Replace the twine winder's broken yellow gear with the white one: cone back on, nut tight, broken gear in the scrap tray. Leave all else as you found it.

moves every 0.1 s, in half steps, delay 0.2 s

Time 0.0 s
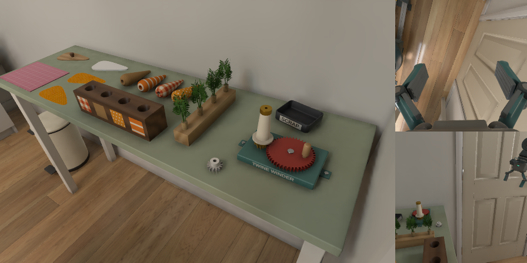C539 R432562275522596516597481482096e398519267

hold
B504500500
B513499500
B527499500
B540499500
B550498500
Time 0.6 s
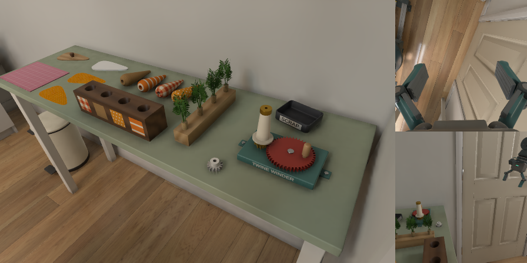C539 R434562278522596516597481482096e399519269

B557498500
B561498500
B563497500
B560498500
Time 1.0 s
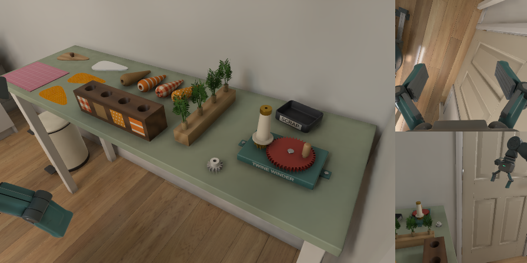C539 R447562296522596516597481482096e411519286

B555499500
B547498500
B536498500
B524499500
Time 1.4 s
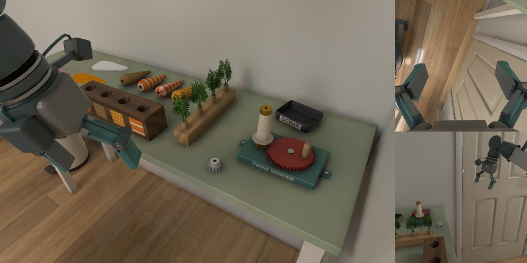C539 R461562318522596516597481482096e425519308

B511500500
hold
hold
hold
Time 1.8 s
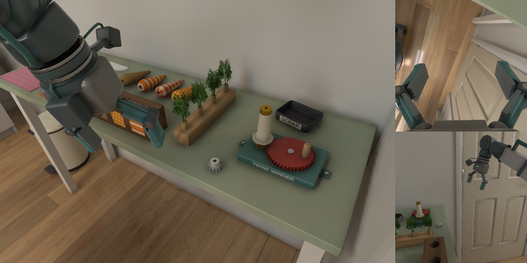C539 R467562325521596515597481482096e432519318

hold
hold
R513500509503504497500
R531500520505510494500
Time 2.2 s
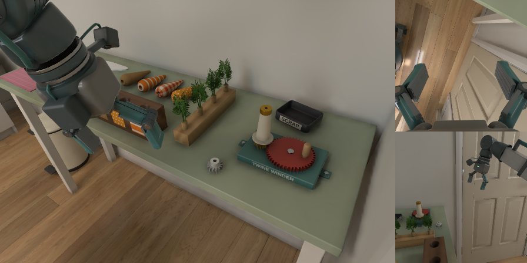C539 R466562325522596516597481482096e432519317

R560500541509520490500
R586500560515530484500
R607498579520538481500
R617498591526542480500
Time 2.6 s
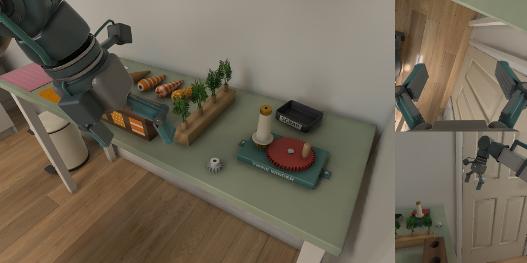C539 R472562329526595517594479474096e434519319

R619496598532542480500
R619494604534542480500
R615492608537542480500
R610492611539542481500
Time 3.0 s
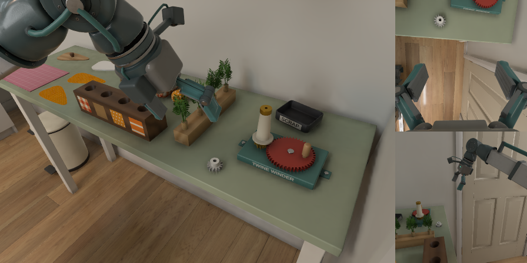C539 R491562343540589523583475450096e444521328

R606490615542540484500
R600488619545538484500
R595488616548536486500
R584488612546532488500
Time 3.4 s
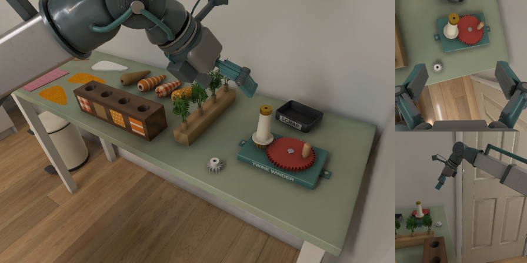C539 R509561362555578530567481428096e453525340

R565490589538526491500
R545492566527518495500
R524494536517510496500
R511498518
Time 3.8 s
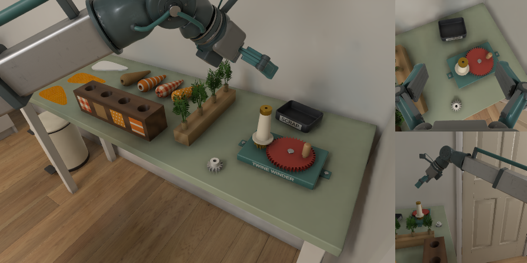C539 R522559379565567536552496415096e461528352

hold
hold
R500500500
hold
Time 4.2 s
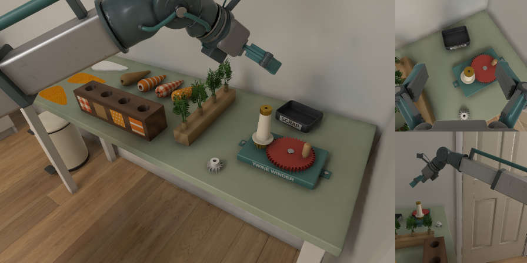C539 R524559382566564538549500413096e463530356

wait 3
R499500499
hold
hold
R504508498495502509495
R507516498489502517489
R510526498483502528500
R510530498480502533484
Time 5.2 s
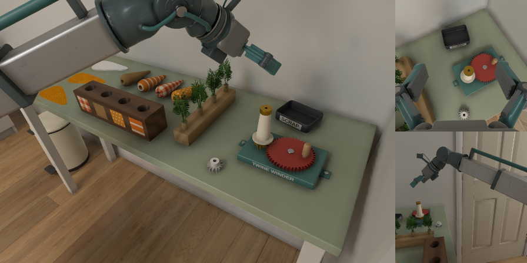C539 R524559382565566537549500413096e463529356

R511532497479502538500
R511534497479502541493
R511534497479502541500
R510534498479502541491
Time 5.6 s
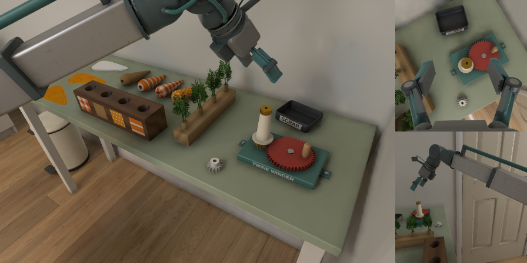C539 R526564381552581528548500412077e472526359

R510534498479502538500
R510534498479502538492
R511534497478502539500
R511534497479502541491
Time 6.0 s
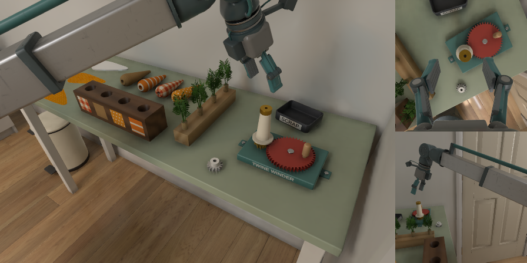C539 R528570381533593517547500412063e484524365

R513536498479502541500
R510540498482502538489
R508548500484500529500
R504556498491500519500
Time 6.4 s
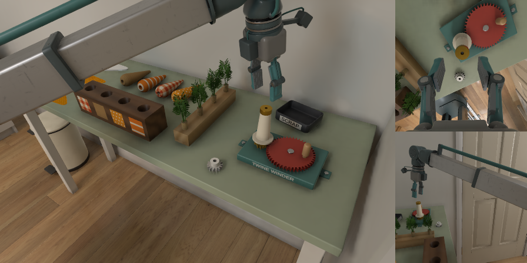C539 R529576380511599506546500411049e498525371

R501554499
R500546500499500504500
R500526500
hold
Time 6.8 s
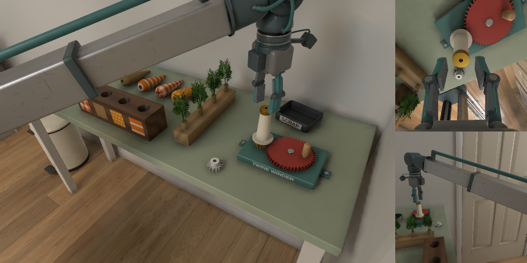C539 R530584380500600500546500411042e506532374

hold
R500502500
hold
hold
R501502501500500500492
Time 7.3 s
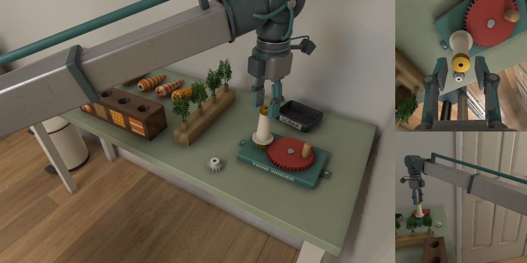C539 R530587380500600500546500411042e506535374

R501502501500500500475
hold
R501500501
hold
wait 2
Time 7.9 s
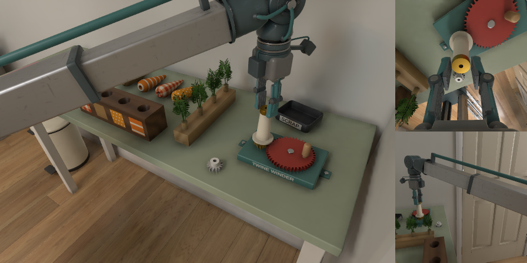C539 R530587380500600500546500411027e507535374

R500500500500492500500
R500500500500454500500
R500500500500410500500
R500500500500374500500
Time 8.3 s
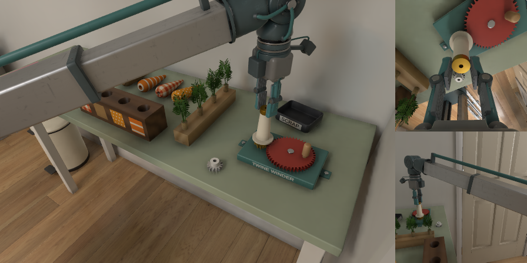C539 R530587380500600500547500412027e507535374

R500500500500360500500
R500500500500354500500
R500500500500352500500
R500500500500352500500
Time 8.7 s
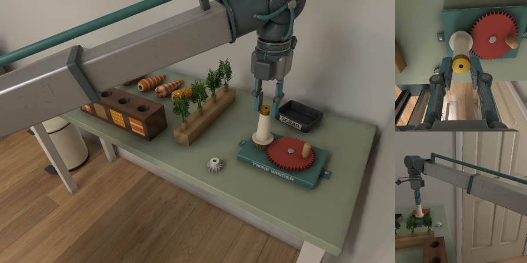C539 R530587380500600500587500452026e507535374

R500500500500352500500
R500500500500352500500
R500500500500352500500
R499500501500352500500
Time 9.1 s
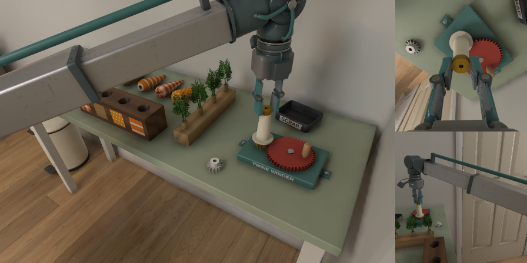C539 R531587380500600500595500532026e507535374

R499500501500352500500
R499500501500352500500
R499500499500352500500
R499500499500352500500
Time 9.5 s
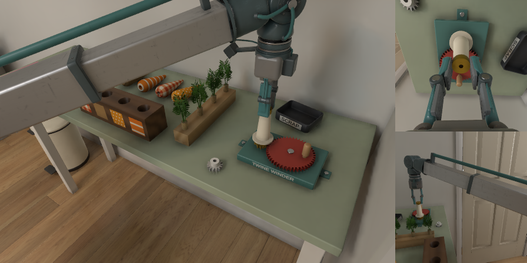C539 R531587380500600500540500592026e507535374

R499500499500352500500
R499500499500352500500
R499500499500352500500
R499500499500352500500
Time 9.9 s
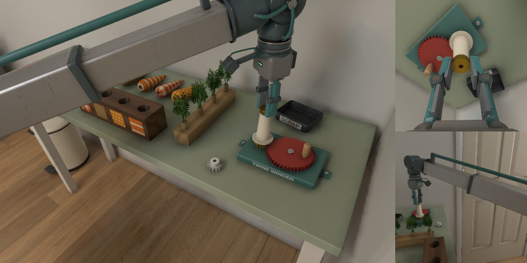C539 R531587381500600500459500591026e507535374

R499500499500352500500
R499500499500352500500
R499498499500352500500
R499498499500352500500
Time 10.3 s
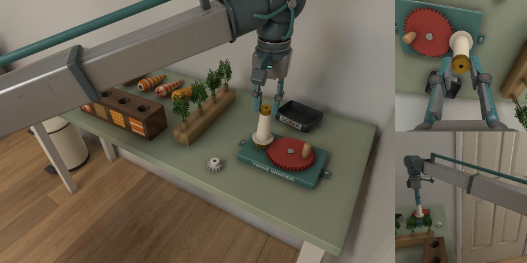C539 R531587381500600500405500531026e507535374

R500498497500352500500
R500498497500352500500
R501498499500352500500
R501498499500352500500
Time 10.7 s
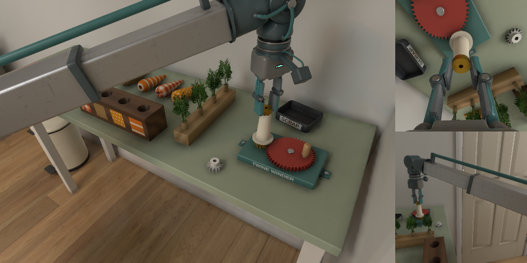C539 R530587381500600500413500451026e507535374

R501498499500360500500
R501498499500398500500
hold
hold
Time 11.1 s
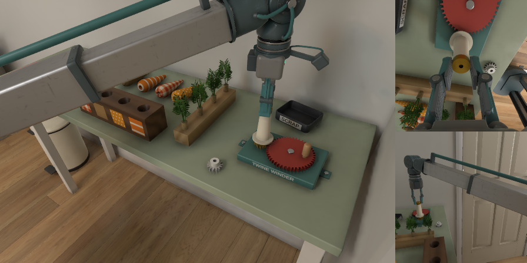C539 R530587380500600500477500403026e507535374

hold
hold
hold
R501498499500500500510
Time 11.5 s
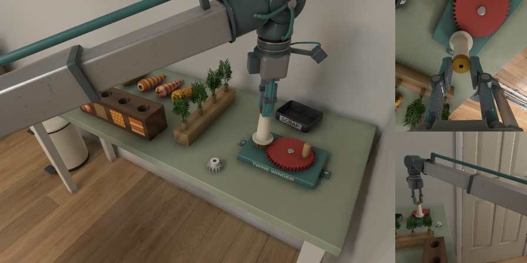C539 R530587380500600500502500400026e507535374

R501498499500500500508
hold
R500500500
hold
hold
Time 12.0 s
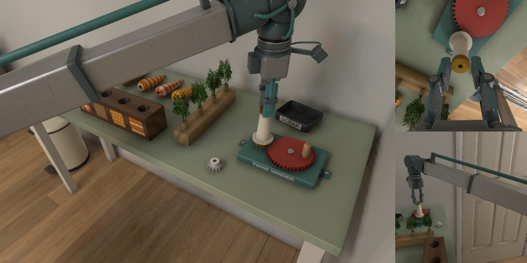C539 R531586380500600500502500400034e507535374

R500500500500526500500
R500500500500570500500
R500500500500610500500
R500500500500634500500
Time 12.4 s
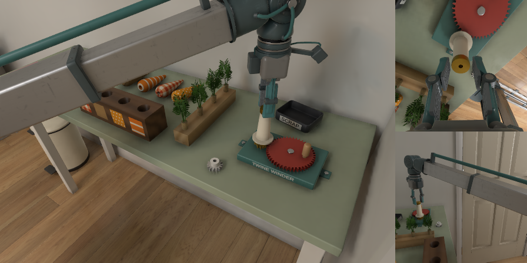C539 R530587380500600500499500400034e507535374

R500500500500642500500
R500500500500646500500
R500500500500648500500
R500500500500648500500
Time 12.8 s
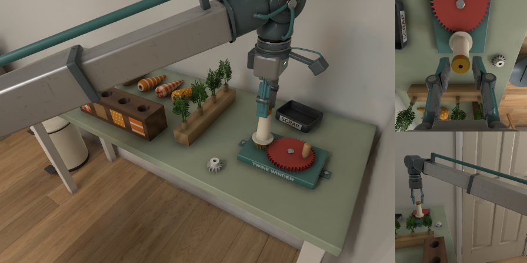C539 R530587380500600500438500422034e507535374

R500500500500648500500
R500500500500648500500
R500500500500648500500
R500500500500648500500
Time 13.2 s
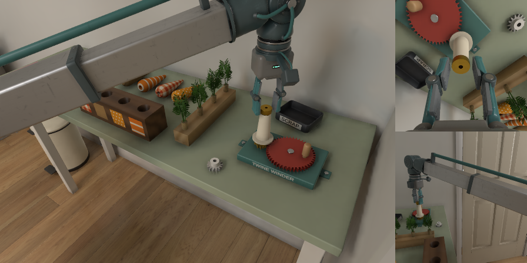C539 R530587380500600500400500494034e507535374

R500500500500648500500
R500500500500648500500
R500500500500648500500
R500500500501648501500
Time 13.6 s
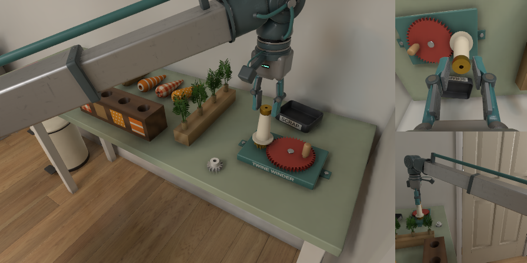C539 R530587380500600500428500570034e507535374

R500500500501646501500
R500500500500646500500
R500500500500648500500
R500500500500648500500
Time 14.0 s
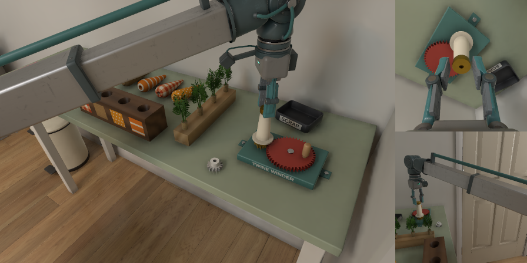C539 R530587380500600500503500600034e507535374

R500500500500648500500
R500500500500648500500
R500500500500648500500
R500500500500648500500
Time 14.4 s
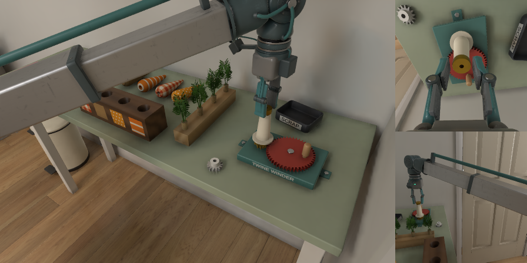C539 R530587380500600500576500565034e507535374

R500500500500648500500
R500500500500648500500
R500500500500648500500
R500500500500648500500
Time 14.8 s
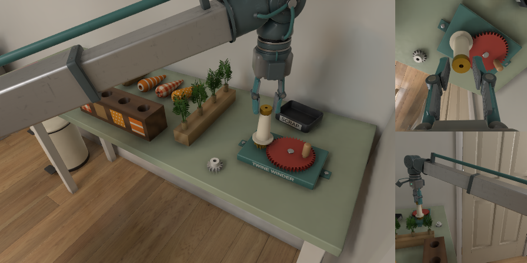C539 R530587380500600500599500488034e507535374

R500500500500622500500
R500500500500578500500
hold
hold
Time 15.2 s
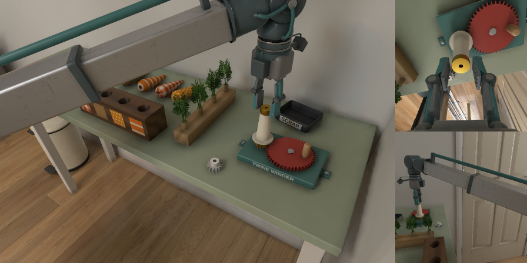C539 R530587380500600500560500420034e507535374

R500500500500504500487
hold
hold
hold
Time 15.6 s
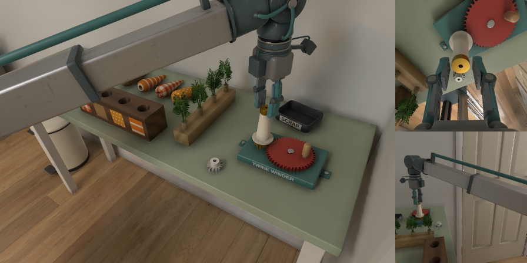C539 R530587380500600500546500411034e507535374

hold
hold
R500500500500474500500
R500500500500430500500
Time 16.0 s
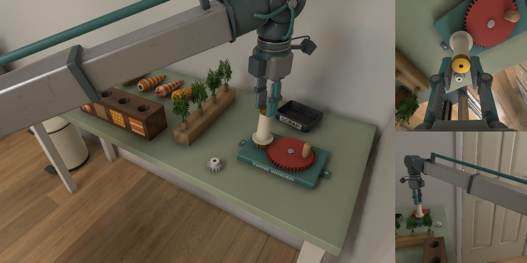C539 R530587380500600500546500411027e507535374

R500500500500390500500
R500500500500366500500
R500500500500356500500
R500500500500354500500
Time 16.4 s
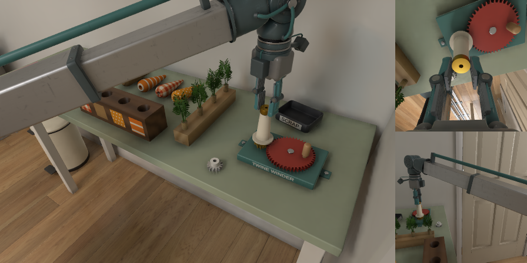C539 R530587380500600500570500428026e507535374

R500500500500352500500
R500500500500352500500
R500500500500352500500
R500500500500352500500
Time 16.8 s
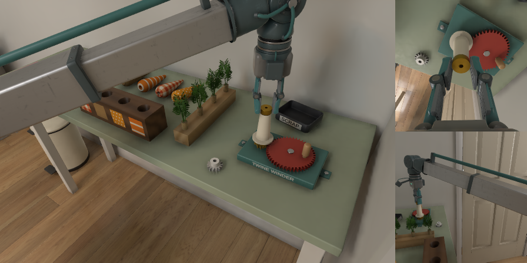C539 R531586380500600500600500501026e507535374

R500500500500352500500
R500500500500352500500
R500500500500352500500
R500500500500352500500
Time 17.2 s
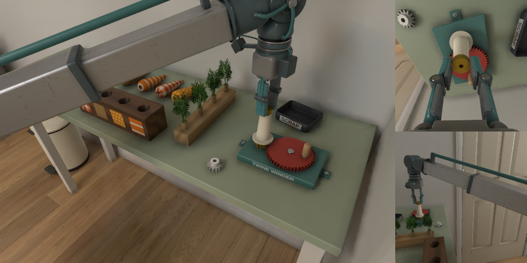C539 R531586380500600500566500575026e507535374

R499500499500352500500
R499500499500352500500
R499500499500352500500
R499500499500352500500
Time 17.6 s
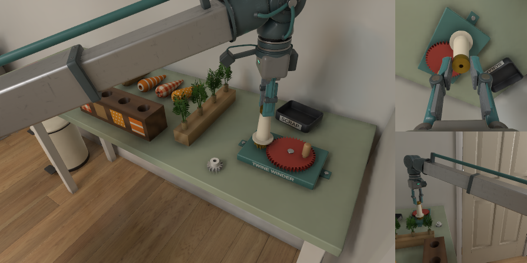C539 R531586380500600500489500599026e507535374

R499502499500352500500
R499502499500352500500
R499502499500352500500
R499502499499352501500
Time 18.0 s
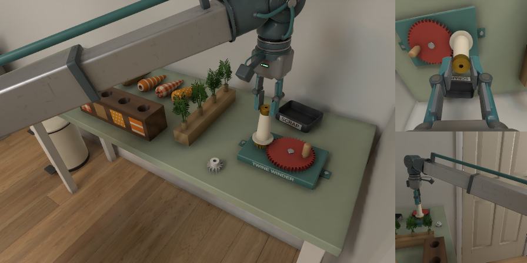C539 R531586381500600500419500559026e507535374

R499502499499352501500
R499502499500352500500
R500502497500352500500
R501502499500352500500
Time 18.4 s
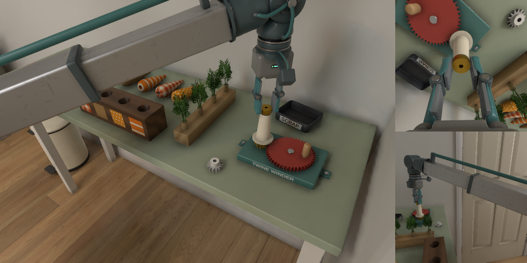C539 R530586381500600500402500479026e507535374

R501502499500354500500
R501502499500354500500
R501502499500378500500
R501502499500420500500
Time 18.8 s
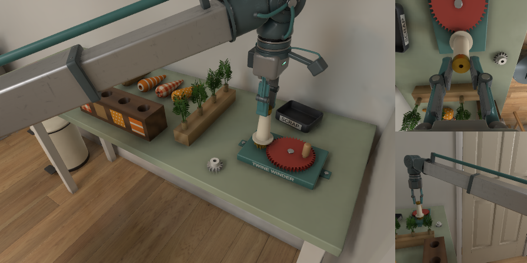C539 R530586381500600500449500414026e507535374

hold
hold
hold
hold
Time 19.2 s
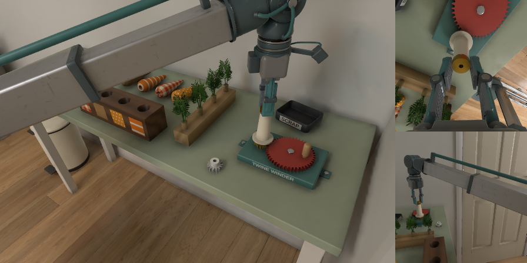C539 R530586380500600500501500400026e507535374

R500502500500500500510
R500502500500502500507
hold
hold
